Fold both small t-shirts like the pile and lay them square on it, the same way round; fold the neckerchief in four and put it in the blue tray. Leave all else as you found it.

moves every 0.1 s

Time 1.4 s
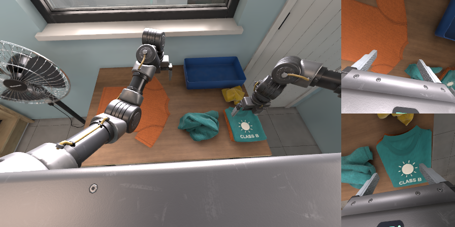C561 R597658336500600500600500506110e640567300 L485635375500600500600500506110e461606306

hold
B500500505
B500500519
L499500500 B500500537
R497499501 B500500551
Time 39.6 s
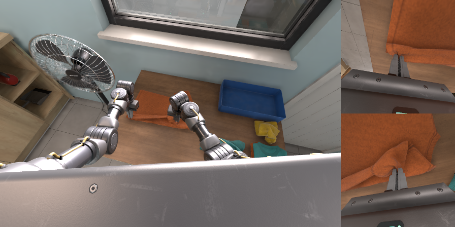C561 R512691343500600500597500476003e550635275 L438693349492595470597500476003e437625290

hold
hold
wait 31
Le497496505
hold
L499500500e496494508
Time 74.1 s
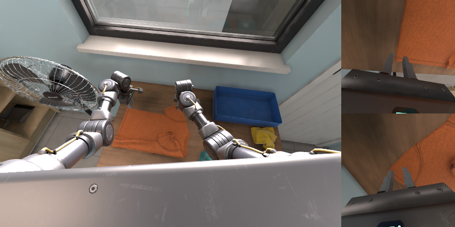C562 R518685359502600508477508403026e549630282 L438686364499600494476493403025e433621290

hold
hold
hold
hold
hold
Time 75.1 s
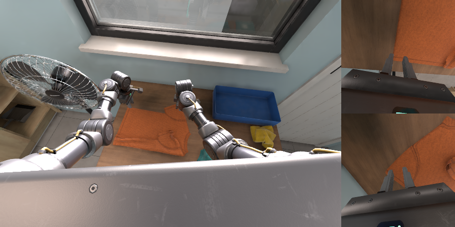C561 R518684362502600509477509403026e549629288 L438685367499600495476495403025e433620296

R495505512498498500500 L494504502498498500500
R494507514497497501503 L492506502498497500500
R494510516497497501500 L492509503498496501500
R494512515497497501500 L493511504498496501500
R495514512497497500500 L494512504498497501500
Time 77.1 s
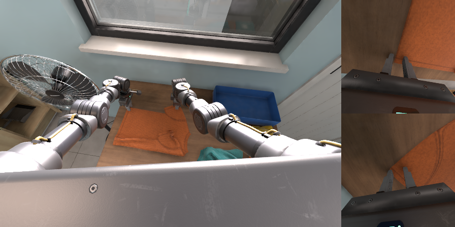C561 R513698373500600500485500401029e537611308 L433698369498599488485488402025e430607309

R500503500
R500503500500499500494 L500504499499499500494
hold
hold
R500504500 L500503499
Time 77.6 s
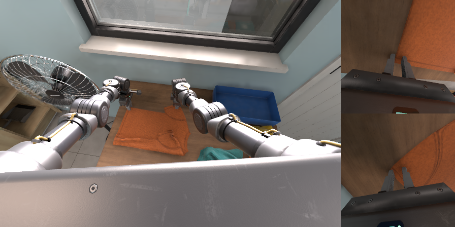C561 R512698374500600500486500401023e537611308 L433698370498599488486488402019e431606310

hold
hold
R500503499499500500494 L500503498499500500495
R500503498 L500503497
R500503497500500500492 L499503496499500500495
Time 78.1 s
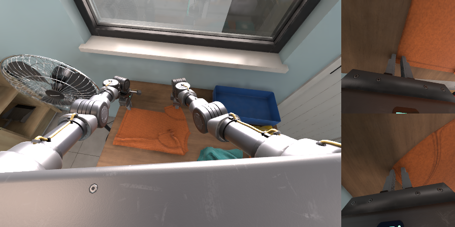C561 R512698373500600500486500401017e537610308 L433698369498599488486488402015e430607309

R500503496
R500503495500500500496 L499502495499500500495
R500503495 L499502494500500500495
R500503496499500499495 L499503495
R500503496 L499503496
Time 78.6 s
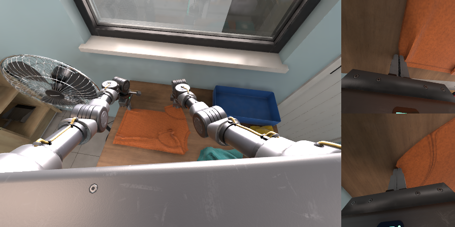C561 R512698372500600500486500401000e537613305 L433698368498599488486488402002e429611306

R500504496 L499503497499500500500
R500504496 L499503496
R500503496
L499503497
hold
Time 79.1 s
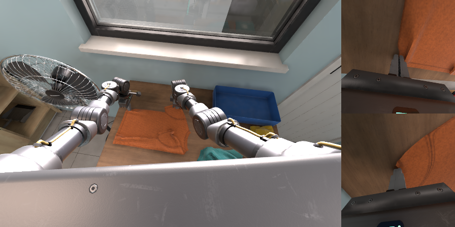C561 R512698371500600500486500401000e537614304 L432698367498599488486488402002e429612305

R501504498
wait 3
R500499499
R500497498499500500518
R499495500
R498494502500500500534
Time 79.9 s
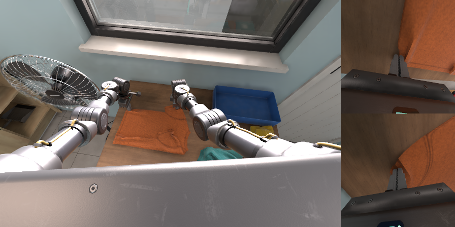C561 R512697370500600499486499401009e538615303 L432698367498599488486488402002e429612304

R496494505
R496495505
R497497504
hold
hold
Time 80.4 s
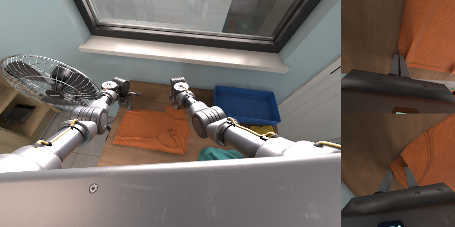C561 R511695372500600500486500401034e537613305 L432698367498599488486488402002e429612304

hold
R500502501499500504500
R499503502498499507497
R499504504497498510500
R499505504496498512500
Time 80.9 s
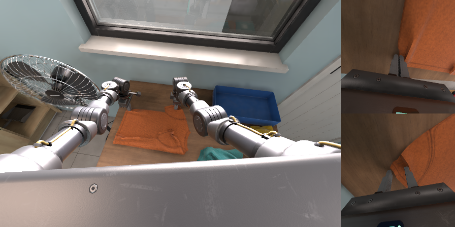C561 R510696373492600497487496401033e538612306 L432698367498599488486488402002e429612305

R499505504496498512497
R498503503497498510500
R498501502499499507500
hold
hold
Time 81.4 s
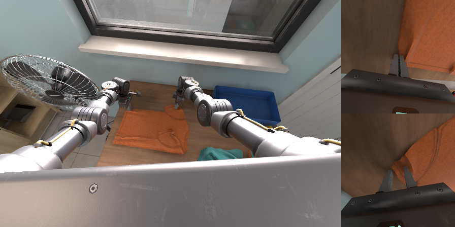C561 R510697374478597493491491401030e541608311 L432698367498599488486488402002e429612304

hold
R500502500
R500503500
R499503500
R499503500
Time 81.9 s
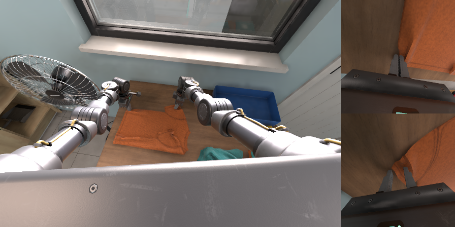C561 R510698374478597493490491401030e541607313 L432698367498599488486488402002e429612305

hold
hold
hold
R499503499
R499503498499499500495
R499502498
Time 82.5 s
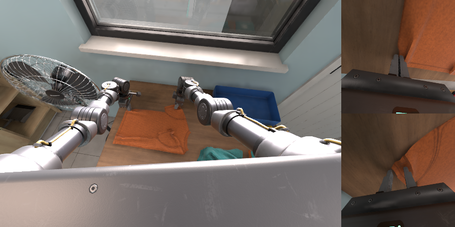C561 R510698374478597493491491401030e541607313 L432698367498599488486488402002e429612305

R499502497499500500490
hold
R499502497500500500495
R499502497
R499502497500500500495
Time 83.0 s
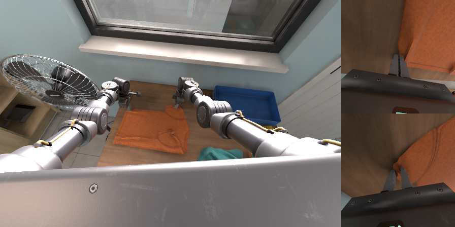C561 R510698373478597493491491401016e541609310 L432698367498599488486487402002e429612305

R499503497
R499503498500500500497
R499503497
hold
R499503499499500500495
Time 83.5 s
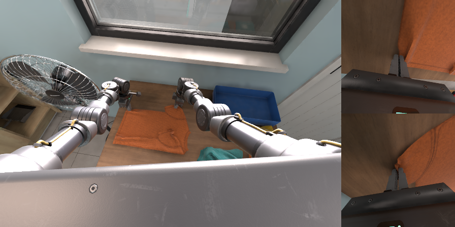C561 R510698372478597493490491401006e540611309 L432698367498599488486488402002e429612305

hold
hold
hold
hold
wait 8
Re506503499
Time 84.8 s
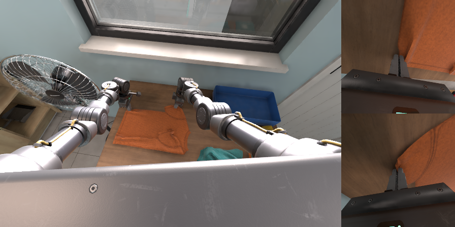C561 R509698372478597493490490401003e540610310 L432698367498599488486488402002e429612305

R500502499
R500500499 L499501499
R500496498501500499500 L499498499
R500491498502500498500 L499495498501500499500
R499486495502500496500 L499491497502500499500
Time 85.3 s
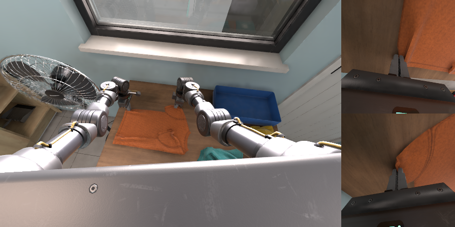C561 R510695371480598494490492401003e541615305 L432697366499599488486488402002e429613302

R499481493502500495500 L500487496503500500500
R498479489504500494500 L500485494503501500500
R498478485505501494500e506521473 L499485491504501499500
R498479480506501493500e511521473 L498485488505500499500
R498479477506501492500 L498486485506500499500
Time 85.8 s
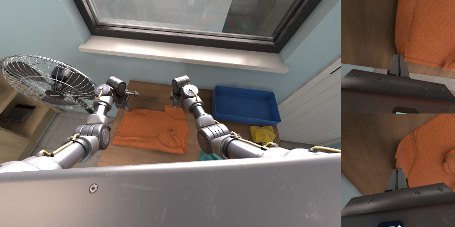C561 R509685364491600502489501401003e543625292 L432690362499600496485496401002e429623292

R497482473506500493500 L498488484507500499500
R496484472507500494500 L498490483507500498500
R496487471507500495500 L498491482508500498500
R496488471507500495500 L497492482507500499500
R497491470507501496500 L498494482507500499500
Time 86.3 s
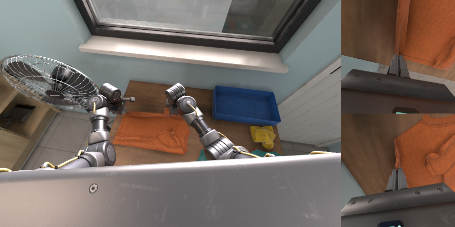C561 R507677350501599515490515402003e550633280 L431685353502600509485509402002e434632277

R496493469507500497500 L498495482508500499500
R496495469507500498500 L498497481508500499500
R496495469508500498500 L497497480508500499500
R496497468508500499500 L496498480508500499500
R496499468508500499500 L497499481509500499500
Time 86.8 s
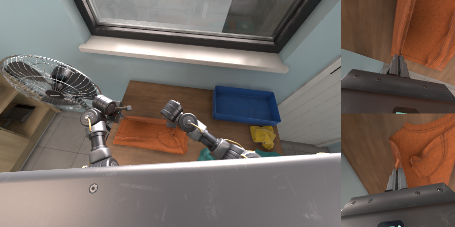C561 R505675334504596529490529405003e564637275 L429683343503597523485523404002e440638262

R496501469508500499500 L497501481509500498500
R496503470509500499500 L497502481510500498500
R496505470509500499500e523488527 L497504482510500498500
R496506469508500499500e515483536 L497505482510500499500
R496508471508500498500e503478542 L497506482510500498500
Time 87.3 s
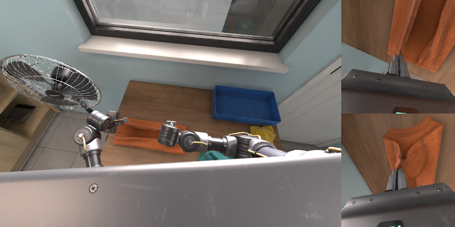C561 R503677318506590543491543410003e576632285 L427684334506592539486540409002e439641244

R496510473508500498500e488474546 L497507483510500498500
R496512476508500499500e472473545 L497508484510500498500
R498516478508500498500e457475538 L498511486510500498500
R498519482509500498500e447480525 L499513488510500498500
R499520486509501498500e449488510 L499513490510500499500
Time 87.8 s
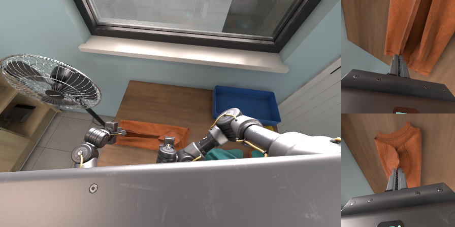C561 R502685306507582556492557418003e561619305 L427690327509584554488555417002e432641224

R498518490508501498500e459496498 L498513492509500499500
R499516493506500499500e472501491 L499512494508500499500
R499514495505500499500e482504490 L499510496506500499500
R499510497503500500500e490504492 L500507498504500500500
R499507498502500500500
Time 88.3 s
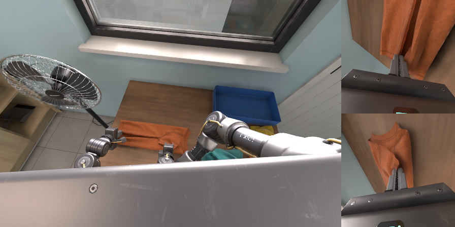C561 R501692303509577563492564423003e548620302 L426694325510577563488564424002e432640216

L500502500501499500500
hold
hold
hold
R501500502 L500500499
R501500504500499499500 L500500498
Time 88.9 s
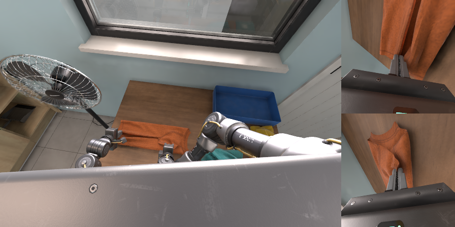C561 R501692303509577563492564424003e548620301 L426695325509577563489564424002e433640216

R501500506 L500500497
R502500507500499498500 L499500497
R502500507 L499500497
R501500506501498499500 L499500498
hold
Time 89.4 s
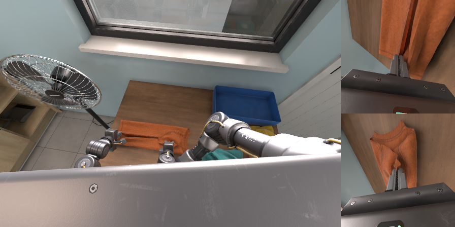C561 R502692306510576564495564424003e550620301 L426695323509577563489564424002e432639214

hold
hold
R500500500499500500510 L500500499501500500508
R500500500499500500507
hold
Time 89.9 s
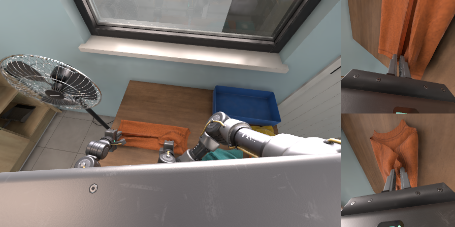C561 R502692307509577563496564423010e551621301 L426695323509576564489565425010e432639214

hold
hold
hold
R500500500501500500507 L500500500500500500507
R500499500 L500499500
R500499499500500500504 L500499499
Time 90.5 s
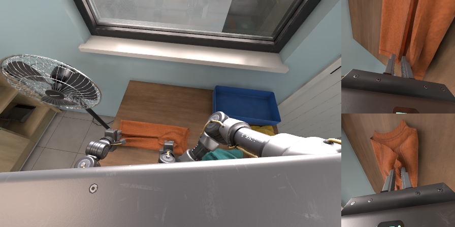C561 R502692307509576564496565424018e550620301 L426695323509576564489565425017e432639214

R499498498 L500498498
R500498497 L500498497
R500498498
hold
L500500500
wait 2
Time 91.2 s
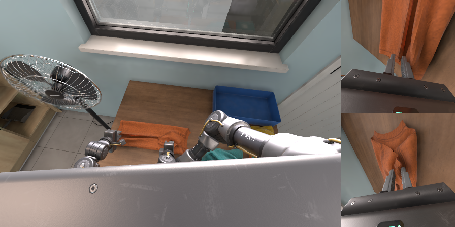C561 R502691306509576564496564424018e550620302 L426694322509576564489565425017e432639213

R499499497 L499499497499500500500
R498498493499499499500 L499498494498500500500
R497495487498498498500 L498497489496500500500
R498493483497496497503 L497495485495500500503
R499490486497495496500 L497494486494497499503
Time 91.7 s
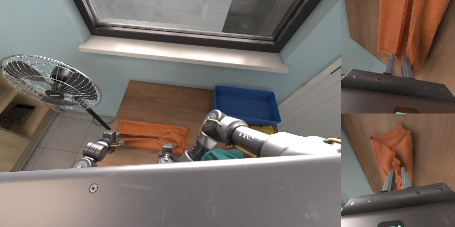C561 R501690301509578562500562422021e547618303 L425693318509579560489561422017e431638211

R500488491497494495500e500494507 L498493489493493497504
R503487495497493494500e506493509 L498491492493489495500
R506486497497491494500e510493511 L498489494492487493503
R509485497498491493500e512492512 L498489495492486492500
R511484497498491493503e515493511 L498489496492485491500
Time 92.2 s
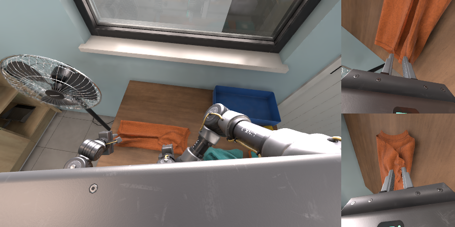C561 R502684298509580560515558420021e549615308 L424689314507585552506552415024e433639213

R513485497497490493500e517493510 L498490497492484491500
R515486498497490493500e519494510 L498493498492484492504
R516488497498490492500e520496508 L499496499492484492500
R517488498498490492505e521497506 L499498500492484492500e503505532
R519488499498489492500e523496506 L499499502492484492500e489503530
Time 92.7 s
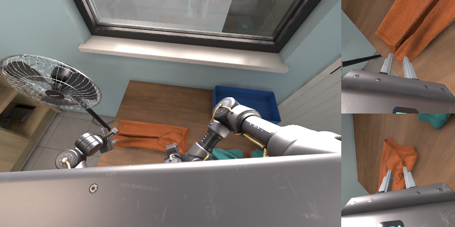C561 R510676297509581558538551423029e558612312 L423685313506591542540536416028e437641225

R521489500498489492500e526496506 L499499504493484493503e453499521
R524489501499489492500e531496504 L500500504493484493500e419491515
R527489502499489492504e537496502 L499502502492484492500e408482517
R530490503498488492500e542495500 L499503501492484492500e420477524
R533491504498488492503e545495498 L499502502492484492500e437476528
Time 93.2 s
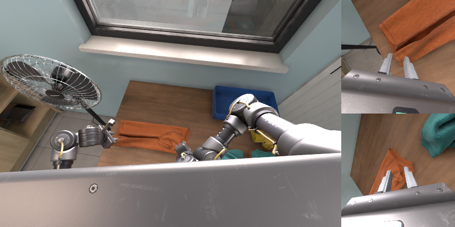C561 R523670297508581558560542432033e576610314 L423685315507594533566521428031e405636234

R536491505498488492500e548494496 L500501503492484492500e451478530
R538491505498489491500e549492493 L500500503492483492504e463479529
R538492505499489491500e550491490 L500501503492483492500e471481526
R538493504499488492505e551489487 L499500504493484492505e478483524
R539495504498488492500e551486485 L499500504493484493500e483486521
